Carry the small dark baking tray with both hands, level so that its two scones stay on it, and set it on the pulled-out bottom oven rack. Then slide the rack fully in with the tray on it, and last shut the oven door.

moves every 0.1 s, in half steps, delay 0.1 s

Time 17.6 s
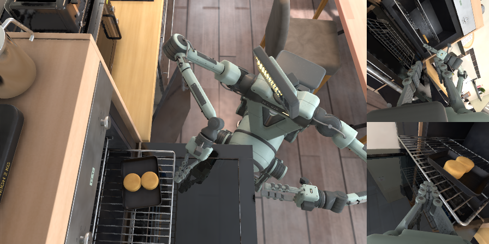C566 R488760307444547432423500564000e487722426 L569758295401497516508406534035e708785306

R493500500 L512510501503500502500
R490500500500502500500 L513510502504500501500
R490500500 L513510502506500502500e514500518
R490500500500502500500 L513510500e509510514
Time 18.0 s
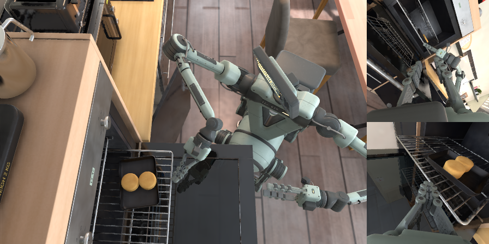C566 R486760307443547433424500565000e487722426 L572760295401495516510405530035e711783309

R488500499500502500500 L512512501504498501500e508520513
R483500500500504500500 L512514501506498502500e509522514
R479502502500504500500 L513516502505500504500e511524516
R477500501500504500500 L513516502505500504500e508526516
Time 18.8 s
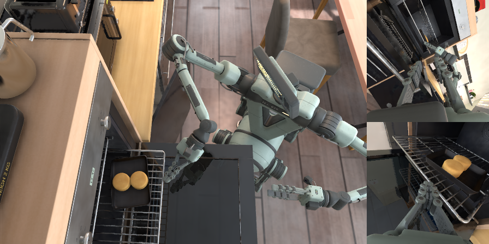C566 R478760307439547436428500569000e486723426 L578767296401490514513403523035e715793316

R473500500500506500500 L513522502506498505500e499552522
R443500500500512500500 L513544502512498507500e494582535
R413500500500516500500e488514493 L512568501517498508500e487608550
R400500501500520500500e487516490 L500578503517498508500e476610552
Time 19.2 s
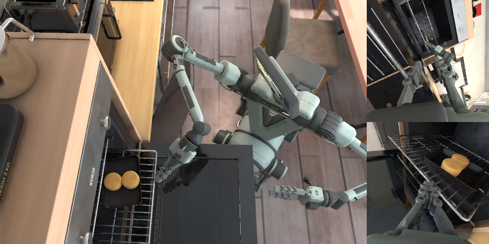C566 R468760307435547440432500574000e485724426 L581774296402485511517403516035e715806322

R399502502500520500500e492514487 L488578503514498505500e467602548
R400502501500520500500e495510484 L482576501512498504500e462586541
R403500500500520500500e495508479 L477572501512498504500
R417500501500516500500e495508479 L477570501512498504500
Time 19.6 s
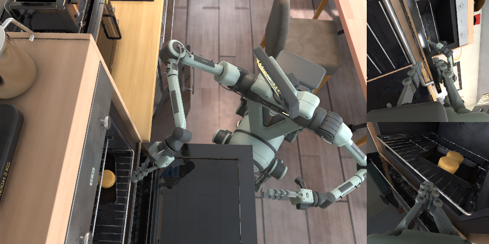C566 R446760308427548451444500583000e483727423 L578791297403479508521402506035e708829333

R434500501499512502500 L479564502510498503500
R454500501 L484548501506498502500
R469500502 L490530500504500501500
R479500502500502500500 L497516500503500500500
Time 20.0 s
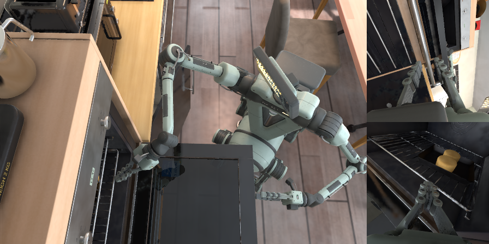C566 R433760308424547456450500587000e482729420 L574804297403476505524403500035e702839340

R479498502
hold
hold
L497500500
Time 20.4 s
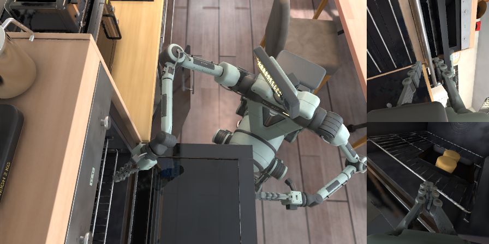C566 R432760308424548456451500587000e482729420 L574805297403476504524403499035e702840341

R483502502
hold
hold
L497500498
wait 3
R496500505 L487498500
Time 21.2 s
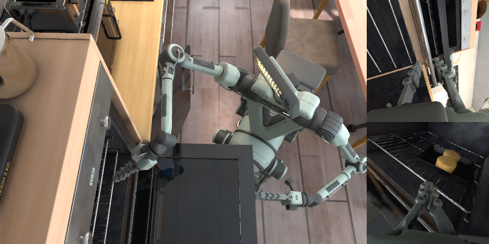C566 R432760308424548456451500587000e482729420 L574805297403476505524403499035e702840341

R516496509 L477494501
R548492513 L464490501
R582482514500500500540e512482514 L456486502
R598476523500500500540e514480518 L452486501
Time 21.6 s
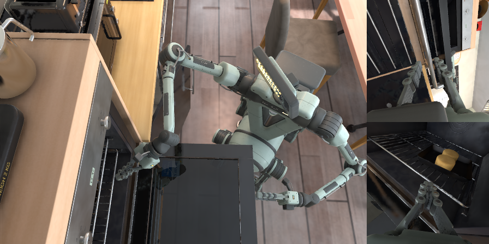C566 R436759309423547457451500587000e483727421 L569803297403476505524403499035e699840336

R595478536501500498540e517476525 L454488501500500500465
R590476550504500495540e517478535 L464490501
R582476564505500494540e515486546 L477494501
R566476579506500492500e510496560 L487498500
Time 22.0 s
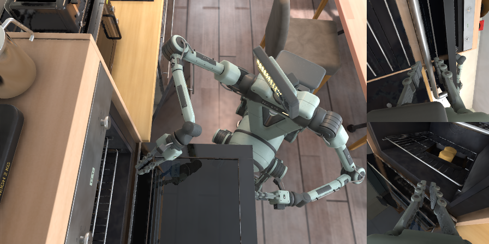C566 R457754317424548457451500587019e486723427 L560801297403475505525403499035e694840328

R550478590506500489500e503506570 L496498499
R537478597507500488500e498518576 L500488500
R527482602507500488500e497530578 L500478500
R520482604508500489500e497538575 L500448500
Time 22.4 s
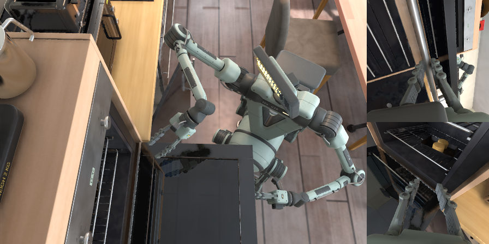C566 R469749336427555459451500587047e487724442 L558799297403475505525403499017e693839326

R517480605508502489500e496542569 L500420500
R513482600507502488500e496544559 L496400499
R512486591507500488500e496544549 L490394500
R510490564506500492500 L486402499
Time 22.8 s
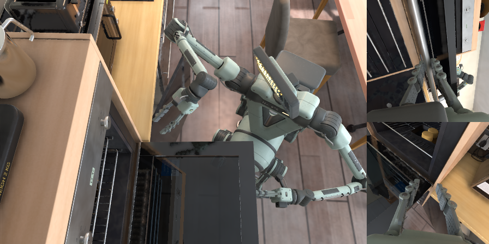C566 R473745358432563461451501587047e486734457 L558785297402478505522402499017e697823312

R505496536505502496500 L484416501
R503498522504502498500 L484424501
L482430501
R500498503501500498500 L482434501
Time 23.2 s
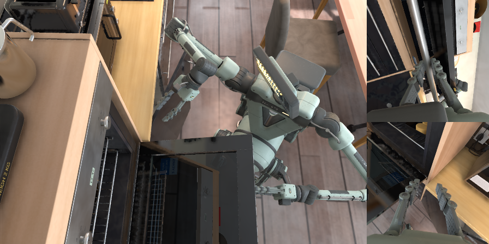C566 R474743368435566463451500587047e486739462 L555767297402478505522402499018e697801300

L482438501
R500500500 L479438502
L477436501
R500500500 L474438501
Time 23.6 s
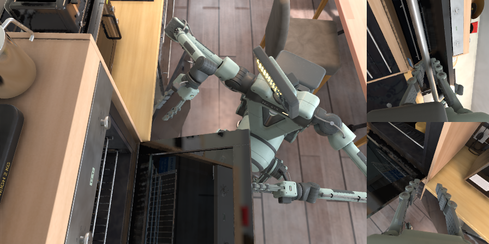C566 R474743369435567464451500587047e486739462 L551754298403478505522402499018e694785294

L474438501
L467428501
L457414501
L446408502e446404489
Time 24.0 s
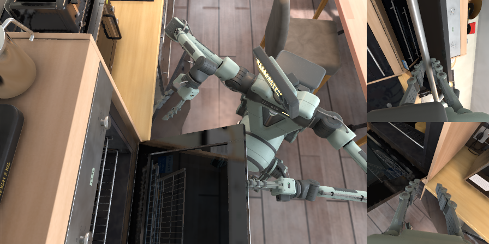C566 R474743369435567464451500587047e486739462 L546741298403478505522402499018e689769291

L442406502
L436410502
L432412502e430420503
L429416502
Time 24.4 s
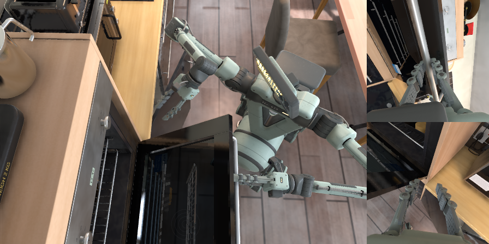C566 R474743369435567464451500587047e486739462 L533722299403478505522402499018e677747291

L423420503
L420424503
L416428502
L413432503
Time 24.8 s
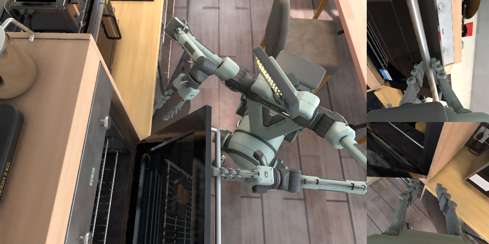C566 R474743369435567464451500587047e486739462 L517705299403478505522402499019e660732293

L410438503
L406444503
L403448503
L400454503
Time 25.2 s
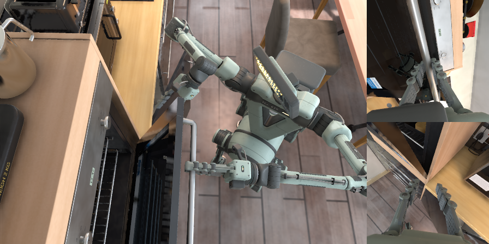C566 R474743369435567464451500587047e486739462 L497691300403478505522402499019e639726296

L399460502
L398464504
L398470504
L410478503
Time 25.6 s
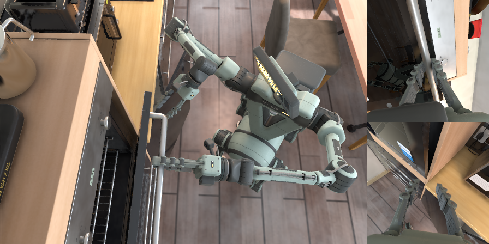C566 R474743369435567464451500587047e486739462 L476682301403478506522403499019e614727301

L429486502
L447492501
L462496501
L472500501
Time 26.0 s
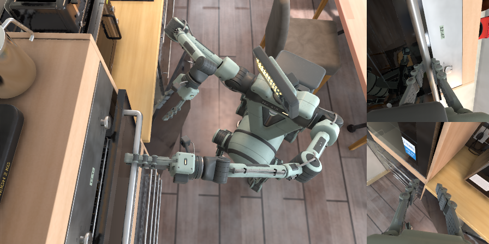C566 R474743369435567464451500587047e486739462 L460679302403477506523403499018e593734311

L477502501
L480502500
L483504500
L488504499
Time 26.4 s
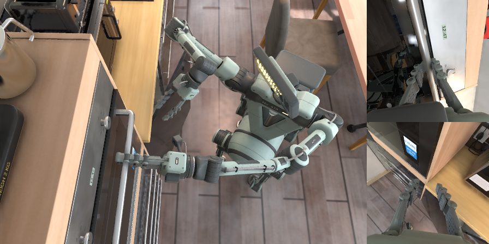C566 R474743369435567464451500587047e486739462 L455678302403476506524403499018e585735318

hold
hold
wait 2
L493506500
L490506500
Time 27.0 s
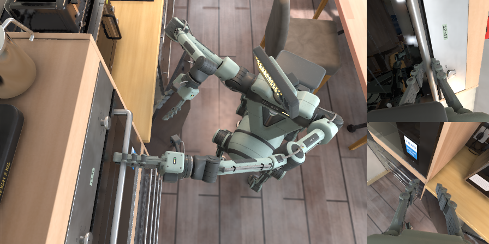C566 R474743369435567464451500587047e486739462 L454678302403476506524403499018e584735320

L487506500
L486504499
L484506501
L498502499500500500500
